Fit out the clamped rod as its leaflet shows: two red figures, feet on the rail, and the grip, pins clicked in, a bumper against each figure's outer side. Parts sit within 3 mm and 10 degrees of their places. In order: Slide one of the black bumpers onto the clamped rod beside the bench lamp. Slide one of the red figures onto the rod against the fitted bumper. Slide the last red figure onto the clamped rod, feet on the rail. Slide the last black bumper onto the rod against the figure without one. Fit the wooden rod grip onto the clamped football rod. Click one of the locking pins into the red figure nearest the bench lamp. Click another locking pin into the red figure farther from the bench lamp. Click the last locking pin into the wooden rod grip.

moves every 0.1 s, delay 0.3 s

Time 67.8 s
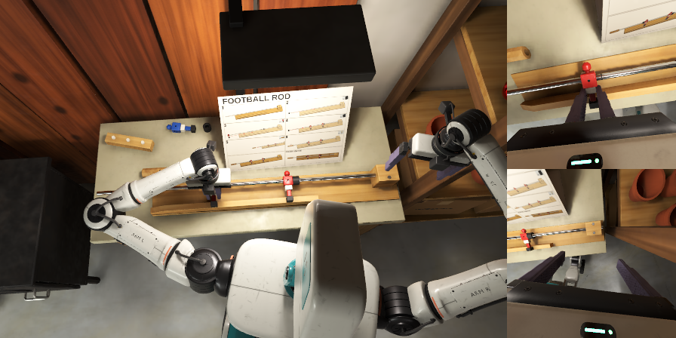C570 R611732334500600500598500481128e645682268 L469791333500600493600500504023e403736304

L501500500
hold
hold
L500500500500500500525
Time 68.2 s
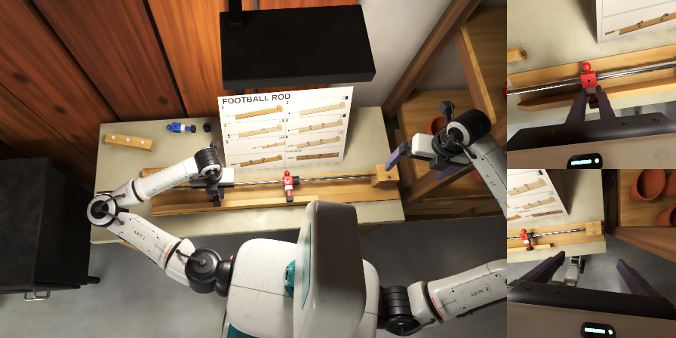C570 R611732334500600500598500481128e645682268 L471791333500600493600500504023e404737306

hold
hold
hold
hold
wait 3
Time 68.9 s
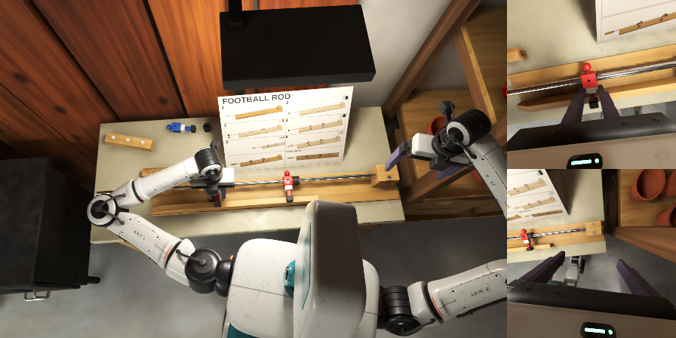C570 R611732334500600500598500481128e645682268 L471791333500600493600500504044e404737307

L499484501
L498469505501502500500
L492465520507508500500
L485470535512514500500
L481482544515518499500
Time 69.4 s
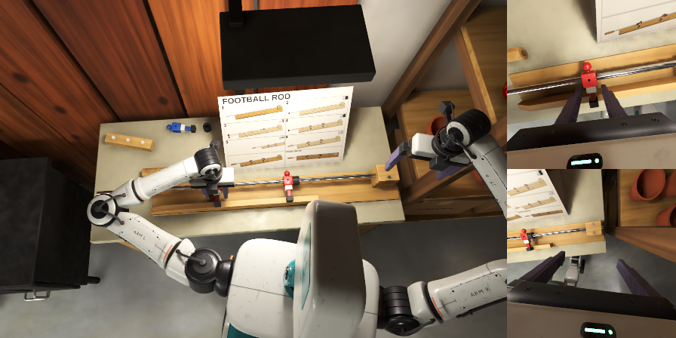C570 R611732334500600500598500481128e645682268 L471788333500600493600500504048e404736307

L482495548517520497500
L484501550517520496500
L487503551517521495500
L492504551517521493500
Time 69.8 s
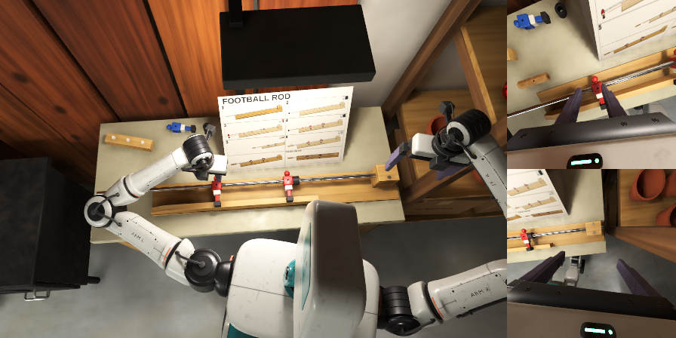C570 R611732334500600500598500481128e645682268 L466776346501600508599500485048e403733305

L496505551517520492500
L498505551516520491500
L499506551515521489500
L500506550514521488500
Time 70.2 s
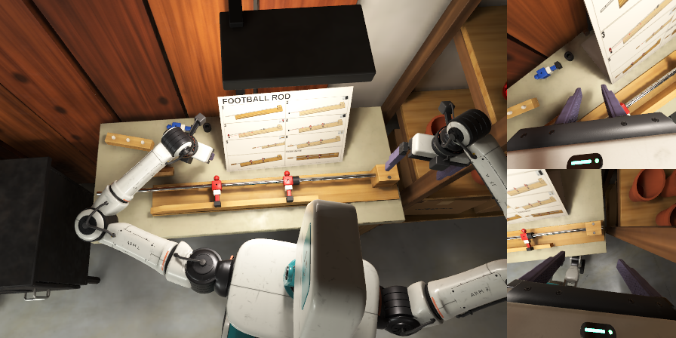C570 R611732334500600500598500481128e645682268 L461777368516594530589499455048e399733296

L500507548513519488500
L500514540511515489500
L500522529508511491500e508511515
L500526516504506495500
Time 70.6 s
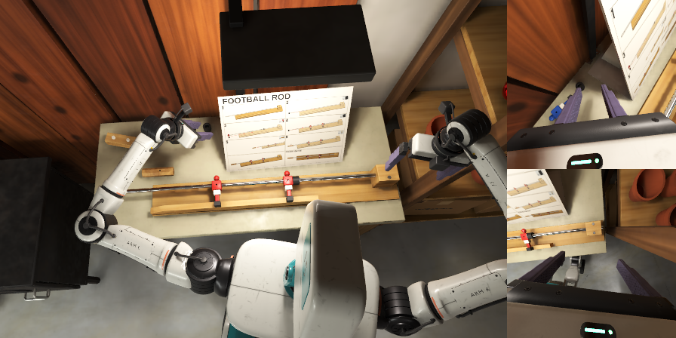C570 R611732334500600500598500481128e645682268 L460779390541582540571499429048e399735297

L500522506502502498500
L501514501
hold
hold
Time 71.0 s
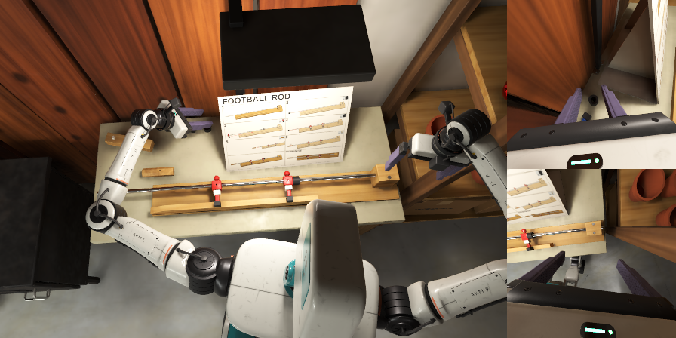C570 R611732334500600500598500481128e645681268 L460787403558571540557499418048e403740303

hold
hold
hold
L499509499500501500500
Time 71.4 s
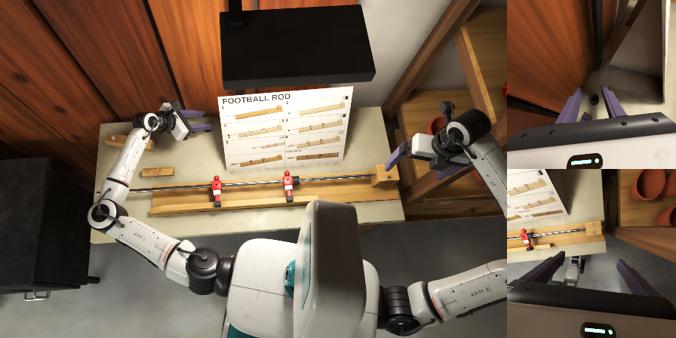C570 R611732334500600500598500481128e645681268 L460790404558571540557500418048e403741303

L499518498
L499523498
L499522499
L500518500
L500512500
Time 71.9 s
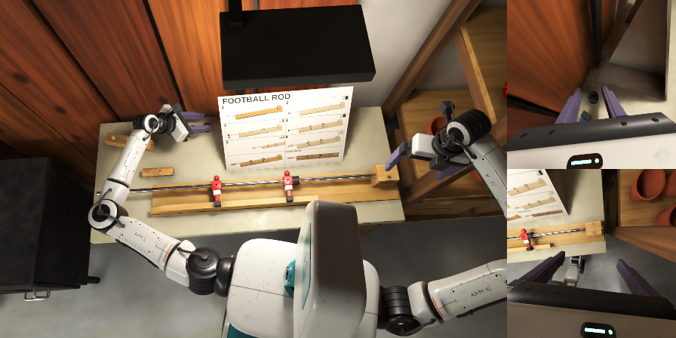C570 R611732334500600500598500481128e645681268 L460794403559571539556500417048e403742303

L500506500
hold
hold
L500500500500500501468
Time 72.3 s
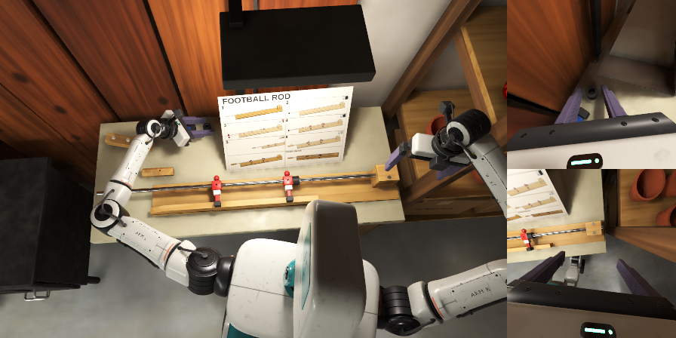C570 R611732334500600500598500481128e645681268 L459802403559571539556500417048e403744303

hold
hold
hold
hold
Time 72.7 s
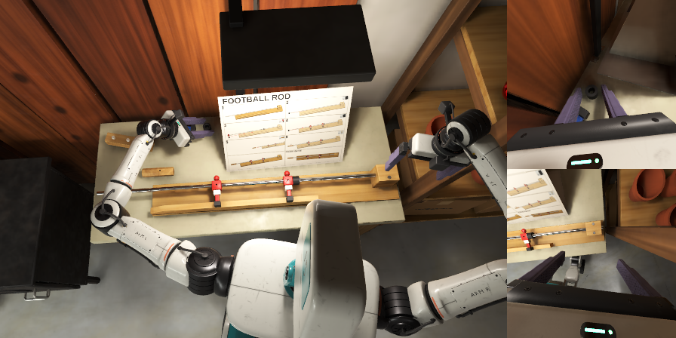C570 R611732334500600500598500481128e645681268 L459802403558571540556500417048e403744304

hold
hold
hold
L500497500
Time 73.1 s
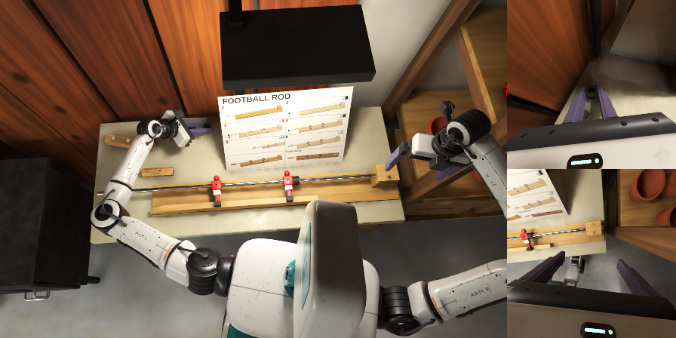C570 R611732334500600500598500481128e645681268 L459802403558571539556500417028e403744304

L500485500
L500473500
L500472500
L500477500
L500487500
hold
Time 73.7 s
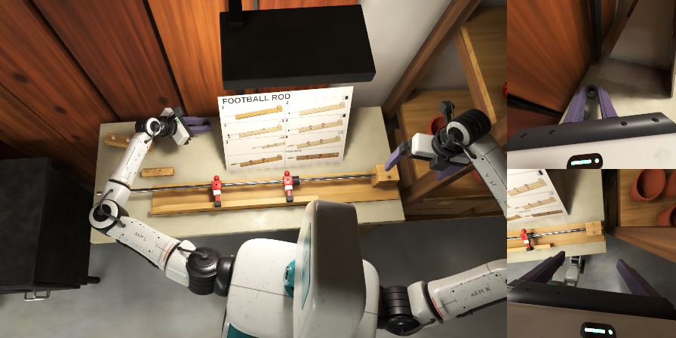C570 R611732334500600500598500481128e645681268 L459796403558571540556500417028e403742303

hold
hold
L500500500
L499497500
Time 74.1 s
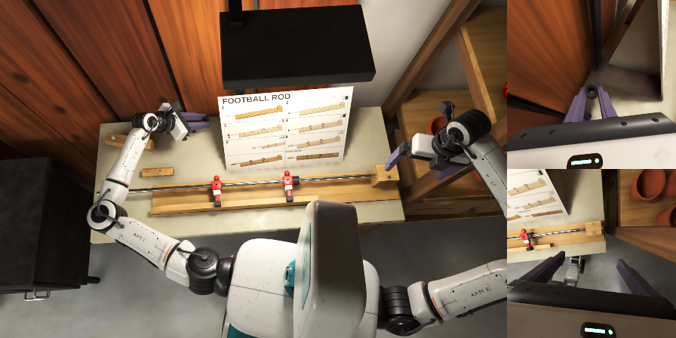C570 R611732334500600500598500481128e645681268 L459790403558571540556500417028e403741303

L498485498
L493474494498501502500
L479475483494504509500
L465484473491506515500
L457493467489507518500
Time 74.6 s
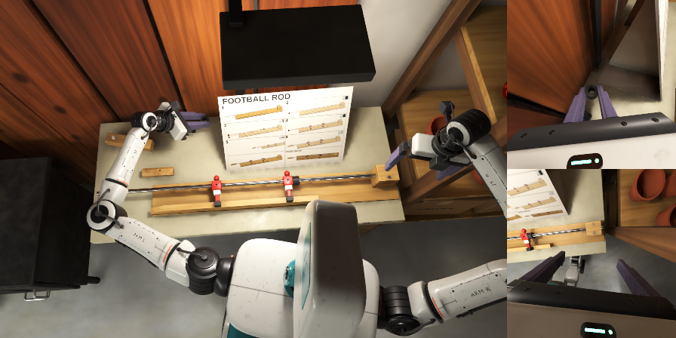C570 R611732334500600500598500481128e645681268 L459787403558571540556500417028e402740303

L455500464489508519500
L454503464489508519500
L454504464489507520500
L454503464490507521500
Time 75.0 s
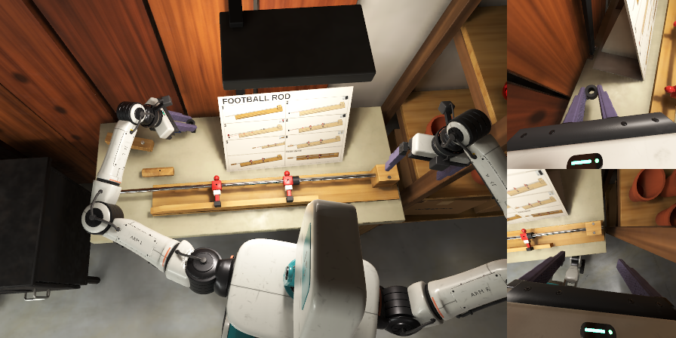C570 R611732334500600500598500481128e645681268 L446779392546585527550501413028e401736301

L453502464490508521500
L452501465491508521500
L453501465492508521500
L453501465492507521500
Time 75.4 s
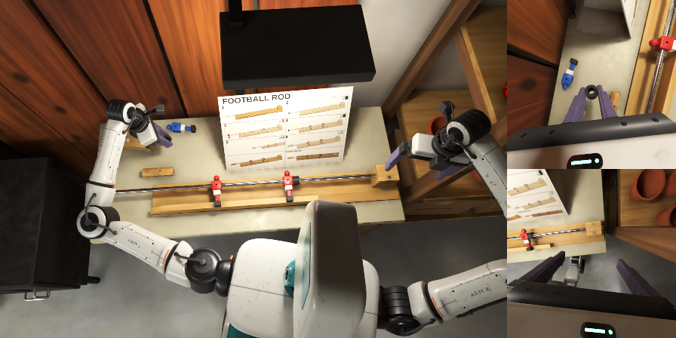C570 R611732334500600500598500481128e645681268 L426780377521597510540501408028e400733298

L453500466493507521500
L453499467493507521500
L453498467494507522500
L453498467495507522500e493493470
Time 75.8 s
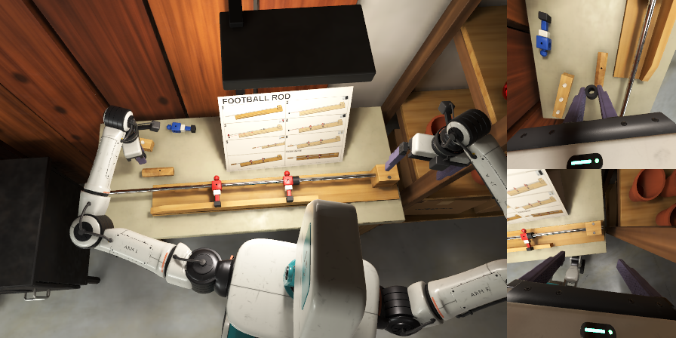C570 R611732334500600500598500481128e645681268 L405781362490599498529501404028e397731292

L454497468496507521500e495493467
L455497469496507521500
L457500471497507520500
L467511478498505515500
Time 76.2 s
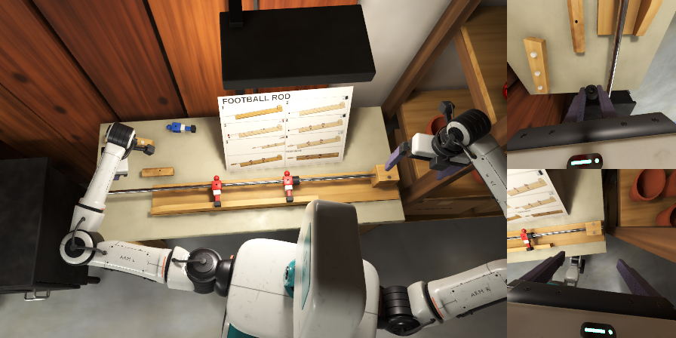C570 R611732334500600500598500481128e645682268 L384780347457590492518500402028e395728280

L479521486499503510500
L490524493500502505500
L497521498
L500513500500500500500
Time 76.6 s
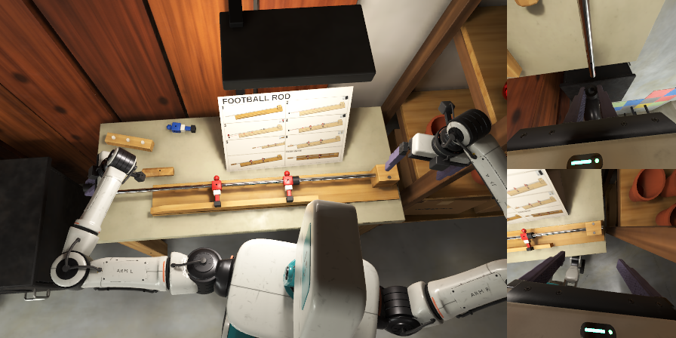C570 R611732334500600500598500481128e645682268 L366781335433574494509500400028e394724266

hold
hold
hold
hold
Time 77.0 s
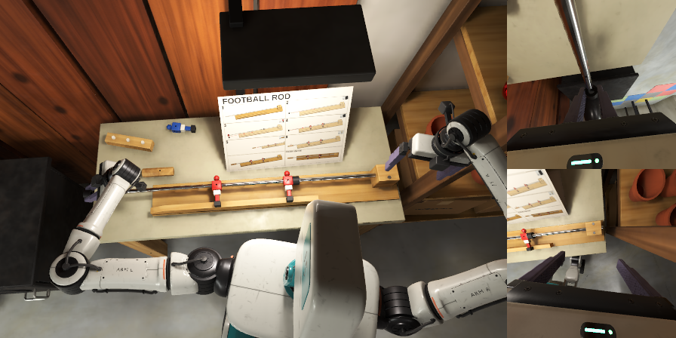C570 R611732334500600500598500481128e645682268 L364790333430571495507500400028e394723266

L506500501500500500507
L512500502
L514500502
L513500501
